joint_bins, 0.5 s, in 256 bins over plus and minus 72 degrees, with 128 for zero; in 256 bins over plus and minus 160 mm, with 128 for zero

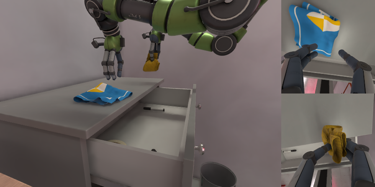R joints 9 23 101 45 -109 104, 610 -223 321, 17 0 -98, -9 -100 -2, 6, tips 0 4 143, 12 28 146, -12 27 146. L joints -7 35 72 39 -96 109, 672 81 267, 0 1 -100, 8 -100 -1, 54, tips 0 36 145, 12 -35 147, -12 -35 147. Torso joints 741. Base. Camera 384 573 328, 34 -91 -24, -94 -35 -2

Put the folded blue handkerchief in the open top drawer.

128 128 128 128 128 128 0 128 128 128 128 128 128 128 128 128 128 129 127 128 128 128 110 128 128 128 128 128 128 128 128 128 128 128 128 128
